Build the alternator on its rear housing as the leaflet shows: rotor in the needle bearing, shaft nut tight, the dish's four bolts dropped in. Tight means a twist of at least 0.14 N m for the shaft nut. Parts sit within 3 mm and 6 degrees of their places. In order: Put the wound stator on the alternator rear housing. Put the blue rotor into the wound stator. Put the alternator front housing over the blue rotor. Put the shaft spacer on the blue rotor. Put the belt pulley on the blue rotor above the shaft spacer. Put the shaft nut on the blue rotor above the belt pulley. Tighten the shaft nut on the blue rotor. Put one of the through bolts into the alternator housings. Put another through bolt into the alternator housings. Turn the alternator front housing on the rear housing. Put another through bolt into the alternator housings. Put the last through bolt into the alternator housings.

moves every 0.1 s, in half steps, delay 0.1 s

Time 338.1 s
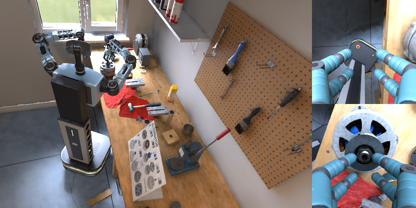C546 R446781630500600500563500577022t518481631i519520631m481520631r481481631e497737573 L390771617499600502596500528036t519526631i519474631m481474631r481525631e319736596

Rt500505498i500492498m500493498r500508497
Rm500494498r500507497
Rt500506498i500491497m500493498r500508497
R501504498
R500512497t500505499i500492497m500495499r500505499
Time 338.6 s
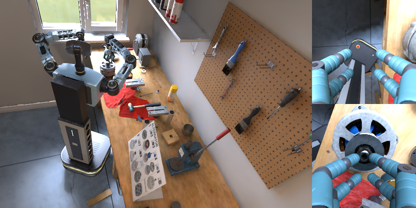C546 R446780630500600500563500577013t518486630i519515630m481513629r481490629e497736573 L390771617499600502596500528036t519526631i519474631m481474631r481525631e319736596

R500520497
R502528497i500492497
R501534498t500503500i500493499
R503534500t500502500i500494499m500502500r500498500
Ri500495500m500502501r500498501
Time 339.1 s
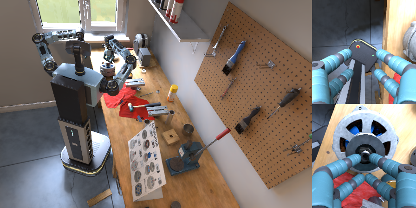C546 R446781629499600502563500577011t518488629i519515629m481509628r481494628e497737573 L390771617499600502596500528036t519526631i519474631m481474631r481525631e319736596

Rt500501501
Rt500502500i500493499m500499500r500500501
Rt500503500i500491498m500498499r500502499
R503534500495502496500i500492499
R498534496494536498500t500502500
R491532493492584497500t500503500i500491498
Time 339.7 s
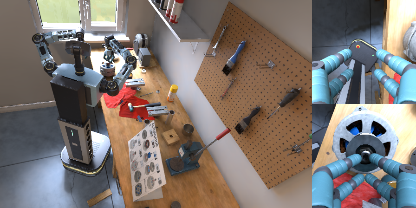C546 R446781629498600503564499577011t518489628i519516629m481509628r481493628e498737573 L390771617499600502596500528036t519526631i519474631m481474631r481525631e319736596

R485532491492626497500i500490498m500498499r500502499e486496505
R479532491491648498500t500504500i500489498m500497499r500503499e481490505
R478532496493656499500t500505500i500488498m500496499r500504499e477488507
R479532501493656499500
R484532501493624499500i500489498m500497499r500503499
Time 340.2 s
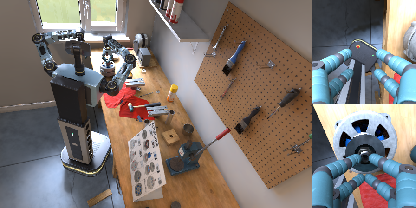C546 R442781628499600503600501498010t518489629i519515629m481508628r481494628e496734573 L389771617499600502596500528036t519526631i519474631m481474631r481525631e319736596

R492532501493576499500t501503500i500491499m500499500r500501500
Rt501502500i500493499m500501500r500499500
Ri500494500m500502501r500498501
Rt500501501i500495500r500498501
Rt500502501i500494500m500501500r500499500
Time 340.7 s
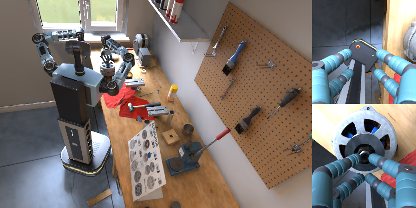C546 R440781628500600503590501456011t519488629i519515629m481509629r481493628e494733573 L389771617499600502596500528036t519526631i519474631m481474631r481525631e319736596

R504526498i500494499m500500499
R504508498t500498501i500498500m500504500r500496500
R507494498492486501500t500493502i500505502m500510502r500488502
R514492495494440501500t500489502i500508502m500513502r500485502
R521492493496394502500t500489502i500509502m500511502e513508500
R523494493499362502500i500508501e516510499
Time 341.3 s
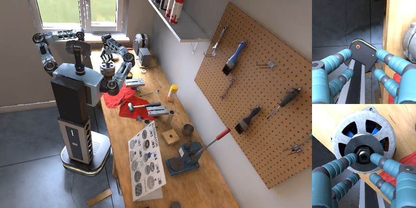C546 R441780629500600501596500472022t519480631i519519630m481519630r481482630e493733573 L390772618499600502596501528036t519526631i519474631m481474631r481525631e319736596

R525498497500350500500t500498501i500503501r500497501e514516501
R525500504500346500500i500501500e508516503
R521500512500344500500t500501500
R518502516500342500500i500499500
R514500518500342500500
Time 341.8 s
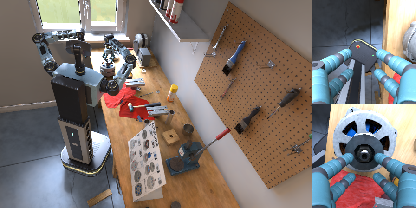C546 R445780629499600500571501570031t519477631i519524631m481523631r481477631e497736573 L390771617499600502596500528036t519526631i519474631m481474631r481525631e319736596

R510502520500342500500e485512509
R504500521501342498500
R498502522503344500500
R493500519502344501500
R488502519502344501500e473510512
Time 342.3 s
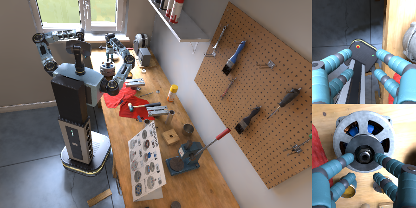C546 R446780634500600500468500595030t519477631i519523631m481523631r481477631e494739575 L390771617499600502596500528036t519526631i519474631m481474631r481525631e319736596

R485500513500342500500e469504511
R480500510501342498500e470504510
R478500506503342500500e471504511
R477500500502344501500
R476502494502344501500
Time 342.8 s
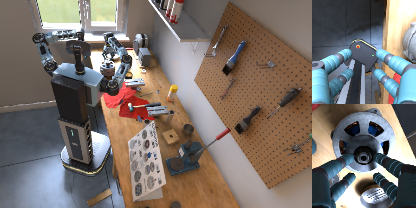C546 R443780637500600500401500513030t519477631i519523631m481523631r481477631e489740577 L390771617499600502596500528036t519526631i519474631m481474631r481525631e319736596

R479500488500344500500
R481500485500342500500e490504503
R483500479502342501500e498500503
R487500477502342501500
R492500474502344501500
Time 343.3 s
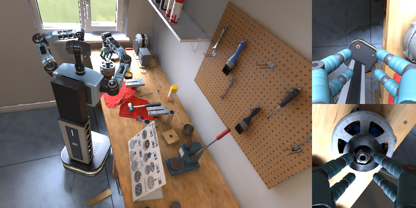C546 R438781635500600499445499416030t519477631i519523631m481523631r481477631e486741578 L390771617499600502596500528036t519526631i519474631m481474631r481525631e319736596

R498500473502344501500
R504500472500344500500e518506496
R507500475500358500500
R508500483500402500500
R506500489
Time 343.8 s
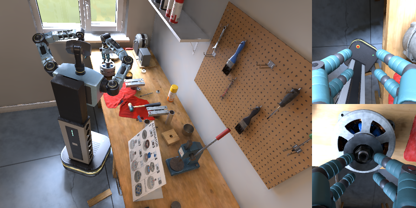C546 R438781630500600500547500412030t519477631i519523631m481523631r481477631e490743577 L390771617499600502596500528036t519526631i519474631m481474631r481525631e319736596

hold
hold
hold
Rt500503500i500497500m500498500r500503500
Rt500505500i500495500m500496500r500506500
Rt500505500i500495500
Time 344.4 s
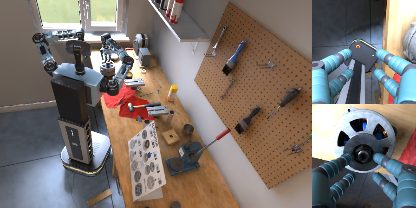C546 R438781630500600499559500419027t519478631i519522631m481522631r481478631e491743577 L390771617499600502596500528036t519526631i519474631m481474631r481525631e319736596

Rt500504500i500496500m500496500
Rt500502499i500497499r500503499
Rt500506498i500491497m500492498r500509497
hold
Rm500493498
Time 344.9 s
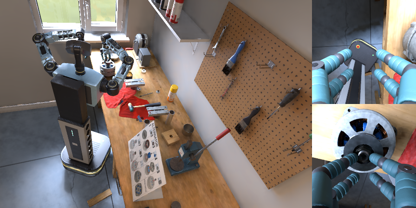C546 R438781630500600499559500419014t519484630i519515630m481516630r481486630e491743577 L390772617499600502596500528036t519526631i519474631m481474631r481525631e319736596

Rt500505498i500494498m500495498r500505498
R498502503500534500500t500504500i500495499m500498500r500502500
R495506509500584500500t500503499i500497499m500501500r500499500
R495508516500626500500t500502500i500498500m500503501r500497501e481498505
R498508522500648500500t500501500i500499500m500504501r500496502e478494506
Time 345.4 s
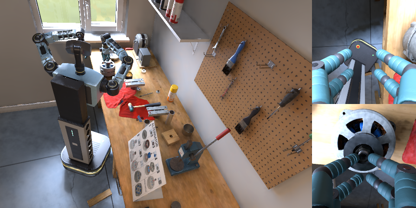C546 R437781631500600500536500407013t519485630i519514630m481511629r481491628e490743577 L390771617499600502596500528036t519526631i519474631m481474631r481525631e319736596

R504508524500654500500t500501500i500500501m500504501
R510506523500656500500t500501500i500501501r500497501
R515506519500658500500m500503501r500497501
R521506516500658500500t501500500e497498500
R521508512500658500500e505498496
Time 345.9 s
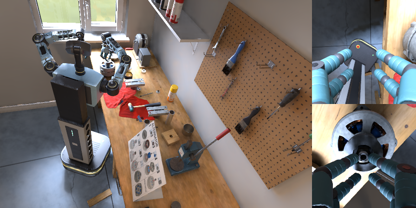C546 R438781636500600500435500424013t518485630i519515630m481516630r481487630e486742578 L390771617499600502596500528036t519526631i519474631m481474631r481525631e319736596

R525508507500658500500e511498496
R527508501499658502500t500499501i500498499m500499500r500501499e516500495
R529508495500658503500t500501501i500496499m500497499r500503499e524502496
R527506491502658501500t500503500m500496499r500504499e526498492
R525508487500658500500i500495499r500503499e527498491
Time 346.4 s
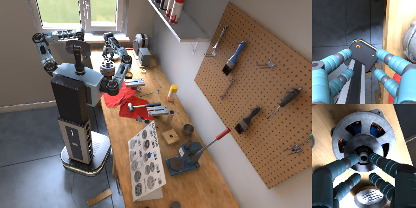C546 R443781637500600500403500525012t518486630i519514630m481515630r481487630e488741577 L390771617499600502596500528036t519526631i519474631m481474631r481525631e319736596

R521508483500658500500i500498500m500499500e527498491
R517508481500658500500t500501500i500500501r500499501e529498489
R514508478500658500500m500502501e525494491
R510508475500658500500t500499501i500499500r500498501e522492492
R504508472498658499500m500502501e521494489
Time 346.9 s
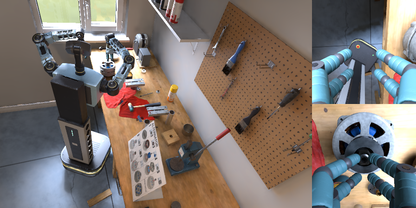C546 R446781634499600500479500598011t518486630i519514630m481514630r481488630e494739575 L389771617499600502596500528036t519526631i519474631m481474631r481525631e319736596

R499508472498658499500e513490493
R495508474497658500500i500502501r500499500
R491508475497658500500i500501501m500501500
R486508479497658500500
R481506483497658500500i500500501e486484502
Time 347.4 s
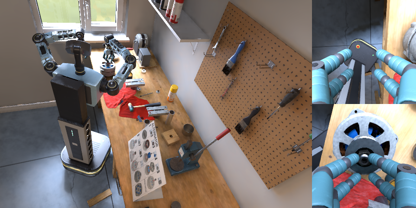C546 R445781630499600501579500562012t518485631i519514630m481515631r481487630e497737573 L390772618499600502596500528036t519526631i519474631m481474631r481525631e319736596

R479508488497658500500
R476508494497656500500
R481506498497624500500
R490508500497576500500t501499500i500501501r500497500
Rt501500500i500500501r500499500
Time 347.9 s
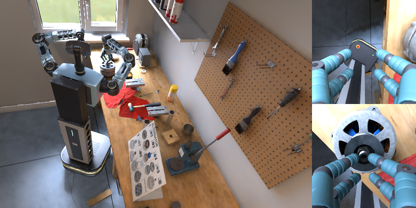C546 R440781628500600501594501465013t518485631i519514630m481516631r481487630e494734573 L390771617499600502596500528036t519526631i519474631m481474631r481525631e319736596

hold
Rt500501500
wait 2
R501500498i500500501m500501500
R502494497498492499500t500497500i500503500m500503500r500497500
R508494496498450499500t500494500i500507500m500506500r500493500
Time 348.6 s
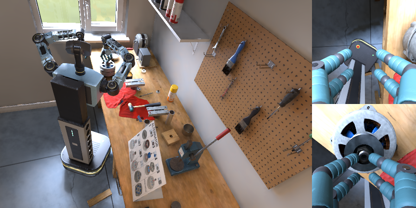C546 R440781628500600501590501457014t518485631i519515631m481516631r481486630e493734573 L390771617499600502596500528036t519526631i519474631m481474631r481525631e319736596

R516496495500404500500t500493500i500507500m500506500r500491500e511506499
R524498496500368500500i500506500e517510498
R525500497500352500500t500497500e517514498
R525502504500346500500e512520501
R522504507500352500500e508520503
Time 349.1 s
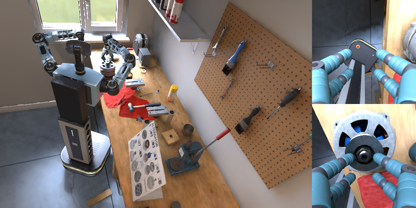C546 R443780628500600500598500519029t518478631i519523631m481522631r481477631e496735573 L390771617499600502596500528036t519526631i519474631m481474631r481525631e319736596

R515502507500394500500e503512502
R509500502500440500500
hold
R501498498
hold
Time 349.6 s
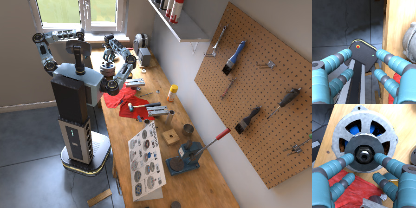C546 R446781630500600500563500577030t518477631i519523631m481523631r481477631e497737573 L390771617499600502596500528036t519526631i519474631m481474631r481525631e319736596

hold
hold
Rt500504500i500495500m500496500r500504500
hold
Rt500504500i500495500m500496500
Rt500504500i500495500m500496500r500504500
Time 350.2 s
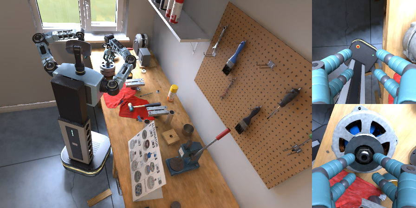C546 R446781630500600500563500578025t518480631i519520631m481520631r481479631e497737573 L390771617499600502596500528036t519526631i519474631m481474631r481525631e319736596

Rt500504500m500496500
Ri500501500r500504500
Rt500503499i500493498m500495499r500505499
Rt500504498i500491497m500494498r500506498
Rt500505498i500489497m500493498r500506498
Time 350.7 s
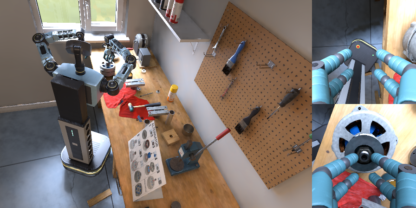C546 R446781630500600500563500578018t518484631i519518631m481515631r481484630e497737573 L390771617499600502596500528036t519526631i519474631m481474631r481525631e319736596

Rt500505499i500490497m500493498r500506498
R501506496m500495498
R501514496t500505499r500504499
R501522496t500505498i500491497m500498499
R501532498t500504499i500492498r500501500
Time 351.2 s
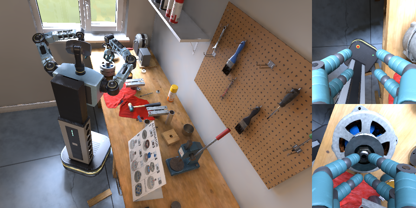C546 R446781630500600501563500578011t518486630i519514630m481507628r481491628e497737573 L390771617499600502596500528036t519526631i519474631m481474631r481525631e319736596

R501534498t500503500i500494499m500502501r500498501
R503534500t500502500i500495499r500497501
Rt500503500i500493499r500499501
R504534501494500498500i500493499
Rt500504499i500491498m500498499r500502499
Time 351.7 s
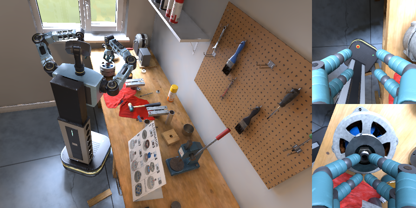C546 R445781629498600503563499578011t518487629i519514629m481508628r481490629e498738573 L390771617499600502596500528036t519526631i519474631m481474631r481525631e319736596

Ri500490498m500497499r500503499
R503532500494508495500
R496532495492550497500t500506499i500487497m500496498r500504498
R487532490492598497500t500507499i500486497m500494498r500506498e490500503
R483532489494634498500m500495498e486494505
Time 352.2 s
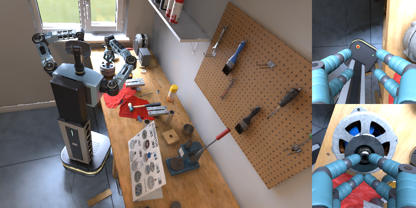C546 R445781629498600502568500573011t518487629i519514629m481507628r481492628e498738573 L390771617499600502596500528036t519526631i519474631m481474631r481525631e319736596

R479532491494652498500r500505498e484494505
R478532496493658499500t501506499i500487497m500497498r500503498e479496507
R479532501493652499500t501504500i500489498m500498499r500502499e475496509
R484532505492610501500t502503500i500492499m500500501r500499500
R492532504492562501500t502502500i500493499m500501500
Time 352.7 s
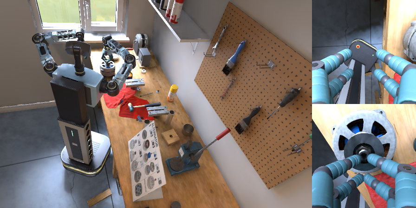C546 R441781628499600503598501482008t517488629i519513628m481506627r481493628e495735573 L390771616499600502596500528036t519526631i519474631m481474631r481525631e320736596

Ri500494500m500502501r500498501
Rt501500502
hold
Ri500493499
R506518505t501499501i500495499m500501500r500499500
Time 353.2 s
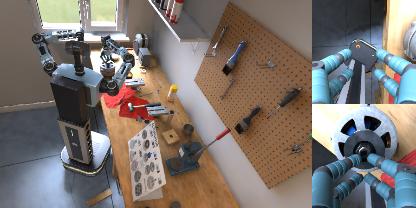C546 R439781627500600502590501456007t518489628i519513629m481508629r481491629e494734573 L389771617499600502596500528036t519526631i519474631m481474631r481525631e319736596

R506500505t501495502i500501501m500507501r500494501
R509490505494482501500t501489503i500508502m500513502r500488502
R514490501496446499500t500488503i500510502m500514502r500487502
R518492496497412500500t500490502i500510502
R519496492500392500500t500496500i500508501e514508498
